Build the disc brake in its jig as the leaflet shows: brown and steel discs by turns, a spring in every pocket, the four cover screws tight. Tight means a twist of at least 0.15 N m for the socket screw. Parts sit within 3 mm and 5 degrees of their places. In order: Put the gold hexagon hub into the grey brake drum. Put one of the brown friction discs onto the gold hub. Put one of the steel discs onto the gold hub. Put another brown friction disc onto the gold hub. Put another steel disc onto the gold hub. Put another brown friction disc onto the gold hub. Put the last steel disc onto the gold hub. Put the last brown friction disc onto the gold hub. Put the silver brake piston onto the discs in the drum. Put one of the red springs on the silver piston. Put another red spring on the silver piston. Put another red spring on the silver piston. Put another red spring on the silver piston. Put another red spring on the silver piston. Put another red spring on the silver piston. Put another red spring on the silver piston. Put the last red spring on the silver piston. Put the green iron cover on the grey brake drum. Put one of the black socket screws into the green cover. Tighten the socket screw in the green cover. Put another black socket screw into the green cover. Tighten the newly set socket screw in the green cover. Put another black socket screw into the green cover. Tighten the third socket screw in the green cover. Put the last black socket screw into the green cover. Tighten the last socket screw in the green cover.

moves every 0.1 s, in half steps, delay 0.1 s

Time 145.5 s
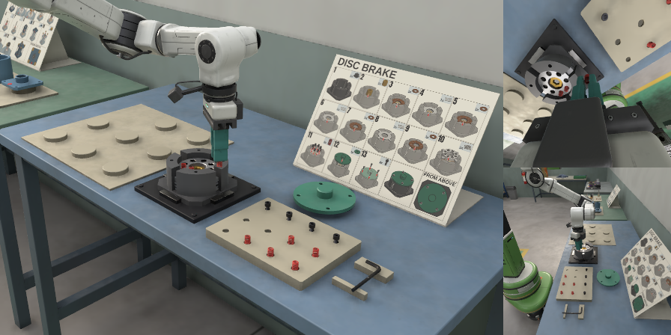C526 R487629534501600500527500404010e430578594

R431506579e398490539
R434510574e399486533
R447514558
R469520535
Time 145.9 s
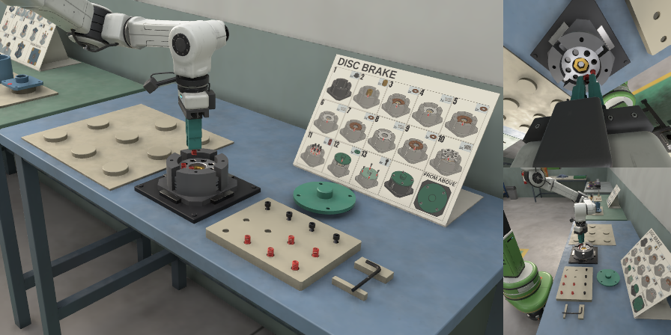C526 R473631551500600500527500404010e408576603

R487520516
R495512505
hold
hold
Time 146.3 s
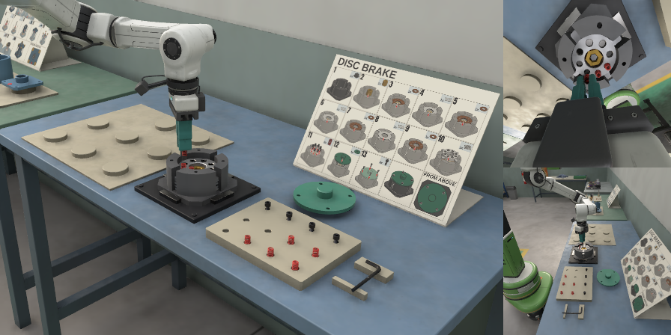C526 R468634556500600500527500404010e401576604

hold
R500510500
R500520500
R500522500
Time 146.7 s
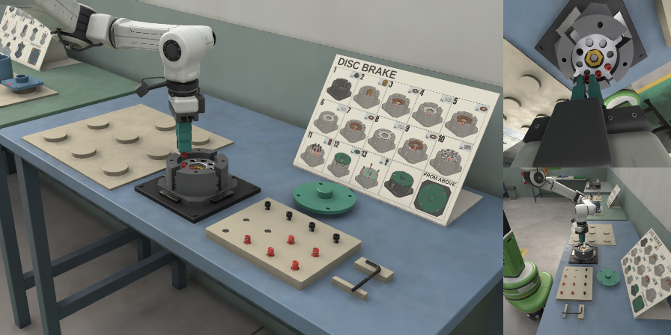C526 R468636556500600500527500404010e400577603

R500518500
R500516500
R500512500
hold
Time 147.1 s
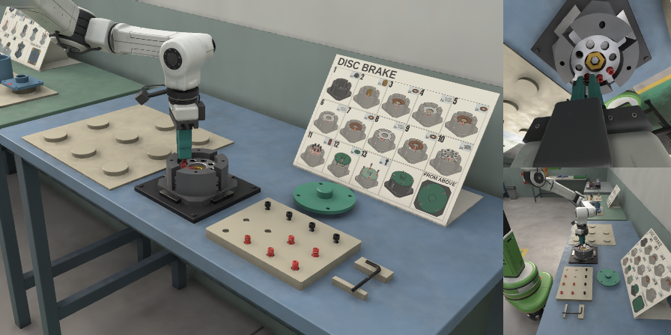C526 R468640556500600500527500404010e400578602

hold
hold
R500500500500500500515
R500500498500500500512
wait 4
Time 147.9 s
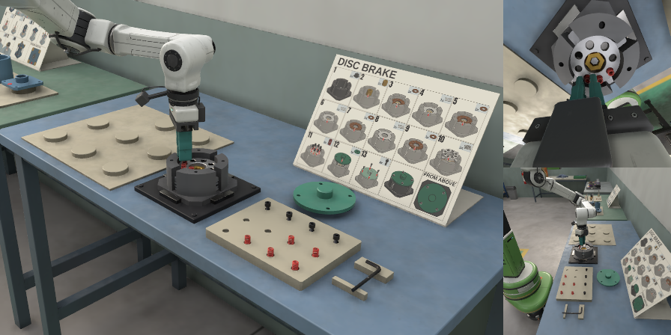C526 R468640556500600500527500404017e400579602

R503492494
R509480483
R523474461
R536478433
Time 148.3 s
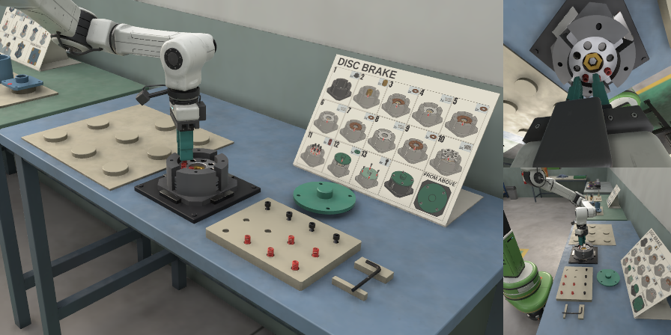C526 R469638554500600500527500404022e402579602

R547486415e595514470
R551492407e600516461
R553496406e598516452
R553496406e595516446
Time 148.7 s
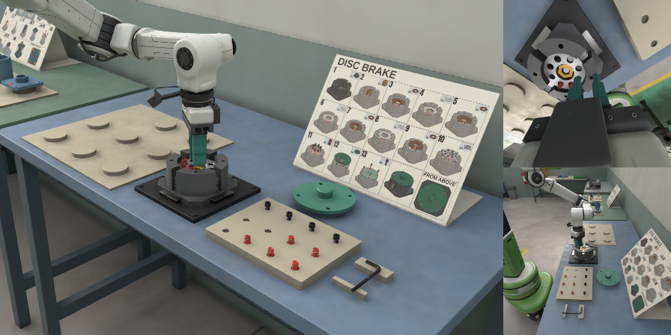C526 R478635538500600500527500404022e420582596

R553498408e590512441
R553502408e584510436
R553506406e579506431
R551512405e574506428
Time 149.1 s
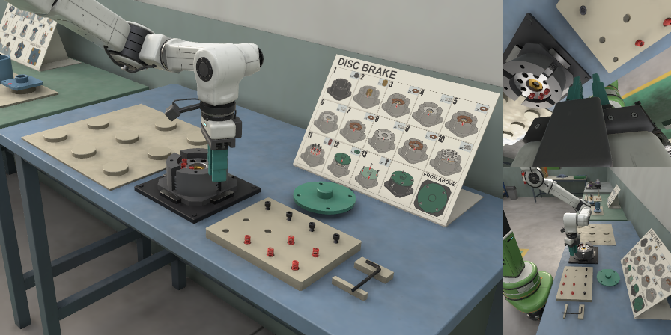C526 R490635518499600500527500404022e440584583

R550522409e566506426
R549536415e556508426
R541548430e538510436
R526558454e517516452
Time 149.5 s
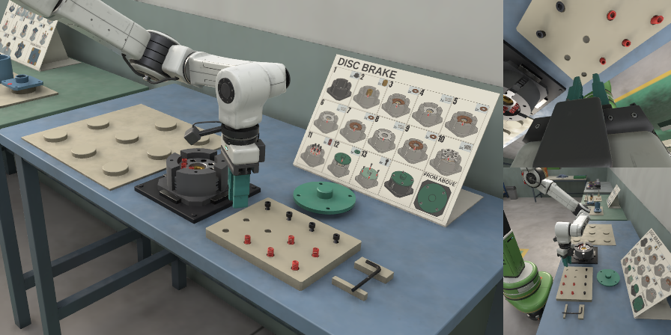C526 R501640499499600500527501404022e454585567

R514554476e503518472
R505540493e496514489
R502522500
R500510500
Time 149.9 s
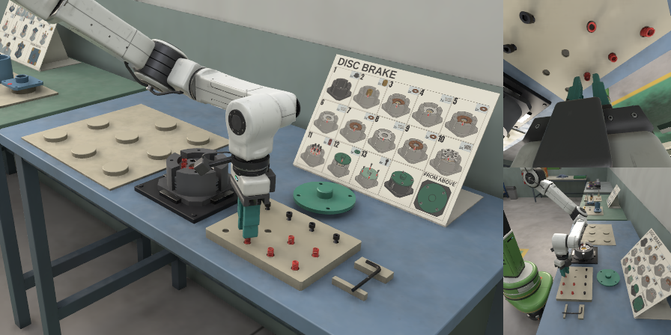C526 R504650492499600500527500404022e457588560

R500506500
hold
R500502502
hold
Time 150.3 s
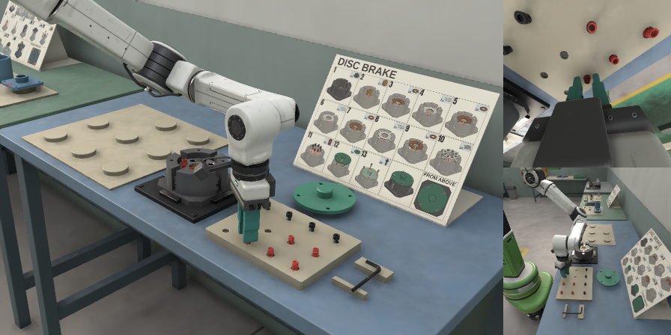C526 R504652492500600500527500404022e456589560

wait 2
R500498500500500500478
hold
R500500500
hold
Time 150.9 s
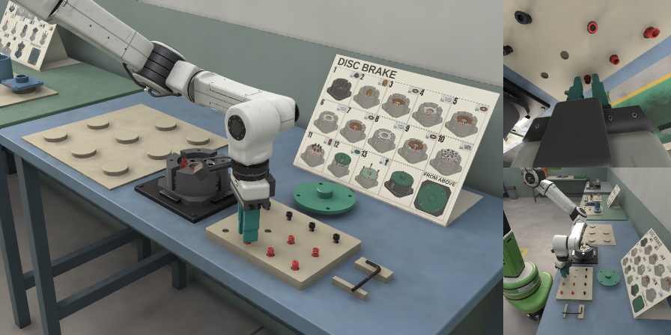C526 R504652492500600500527500404016e456589560

hold
hold
R498490500
R498470500
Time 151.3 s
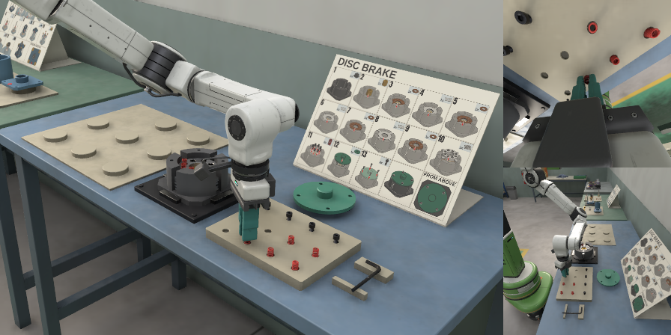C526 R504652493500600500527500404010e456589560

R497444508
R493424519
R483420538e496470544
R471430560
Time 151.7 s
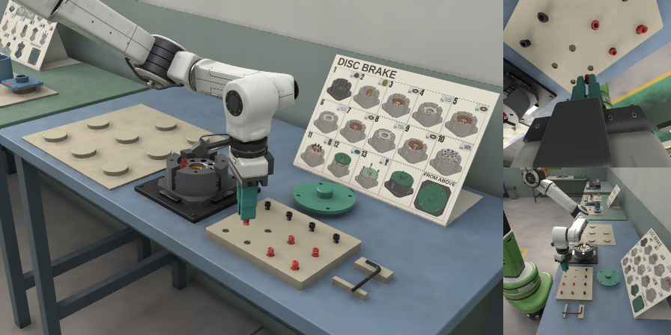C526 R503640495500600500527500404010e456586563

R462450579
R458468588e444488574
R456484592e445468584
R455494596e437466582
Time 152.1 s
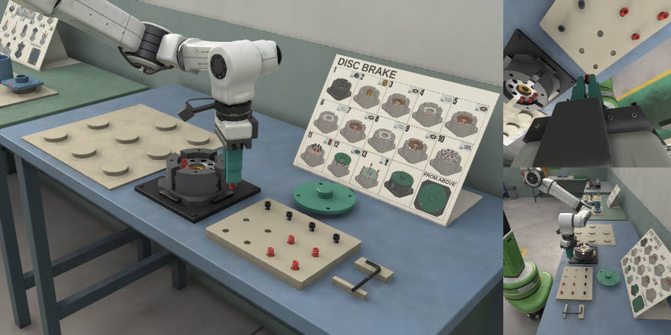C526 R495630512501600500527499404010e449582577

R454498598e422482574
R453502595e414490562
R455506594e413490556
R458508590e412490548
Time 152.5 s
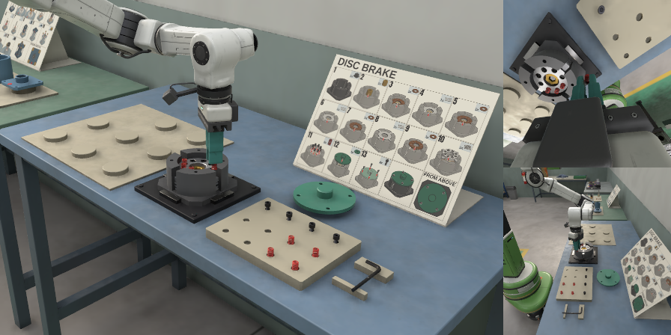C526 R485630532500600500527500404010e433577593

R465514571e429494532
R481520541
R493520517
R497512506
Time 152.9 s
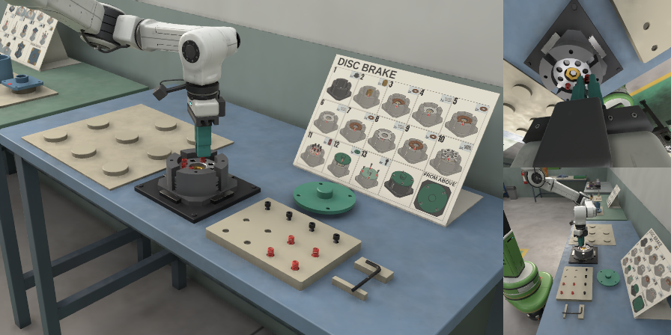C526 R479633545500600500527500404010e418576600

R500504502
hold
R500500500
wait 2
R500510498
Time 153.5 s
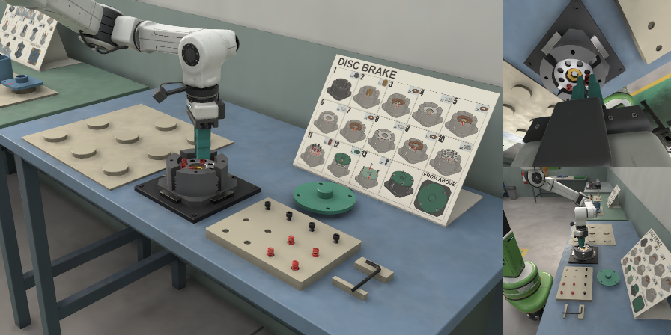C526 R479634546500600500527500404010e417577600

R500518498
R500522498
R498520500
R498516502
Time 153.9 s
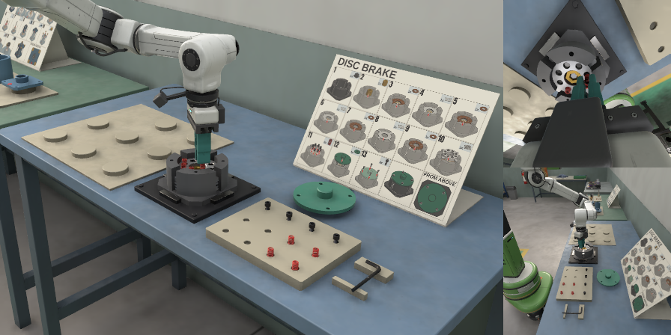C526 R479638545500600500527500404010e417578599

R500510502
hold
R500502498
hold
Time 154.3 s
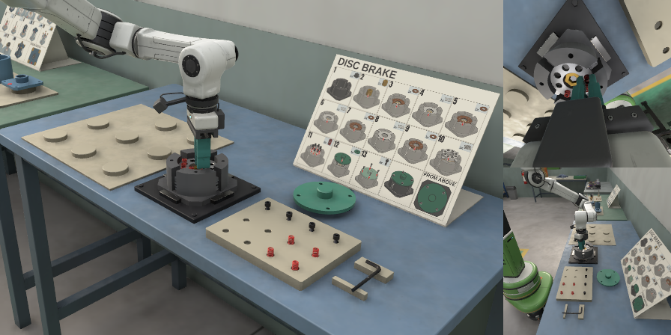C526 R479640545500600500527500404010e416579599

hold
R500498500500500500514
R500498500500500500512
hold
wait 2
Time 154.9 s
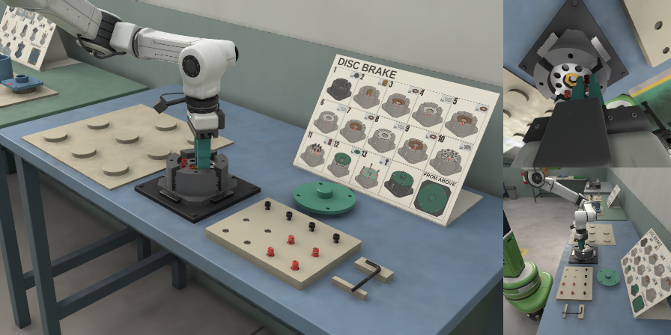C526 R479640545500600500527500404015e416579599

hold
R500498498
R508488491
R518476479
R538476456
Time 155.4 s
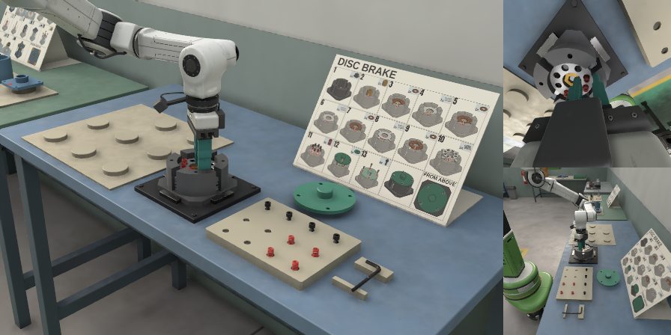C526 R480639545500600500527500404022e417579598

R556482437e583498466
R566490424e595498454
R568492423e592498447
R567496420e586500440
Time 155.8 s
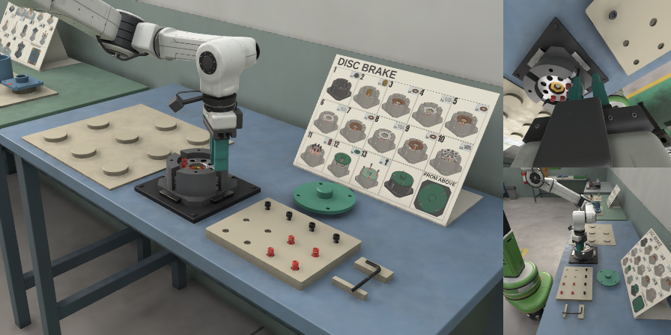C526 R491635533500600500527500404022e433579592

R567498420e580498437
R569502421e577496432
R569504421e573494430
R568508423e568492427
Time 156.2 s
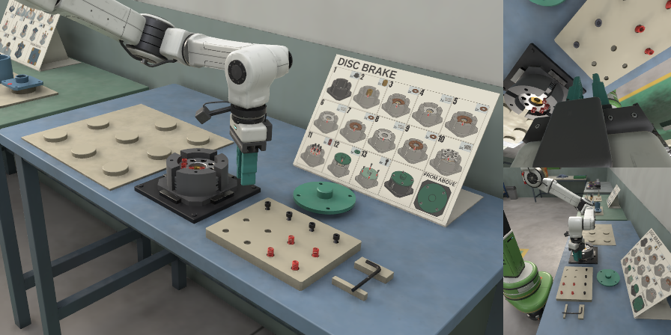C526 R505635516499600500527500404022e451578578

R568516425e560492421
R566530426e553494420
R558544433
R543554453
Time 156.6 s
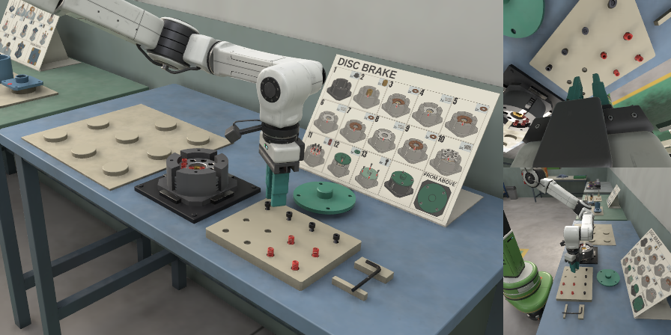C526 R519639500499600500527500404022e465576561

R525558474
R510546492
R502530498
R502514502
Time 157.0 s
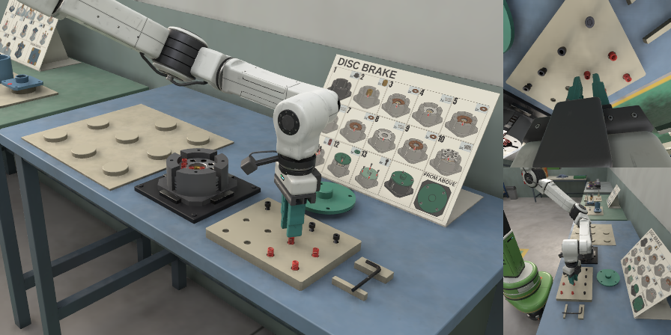C526 R525650493499600500527500404022e468579551

R500510502
hold
R500502500
hold
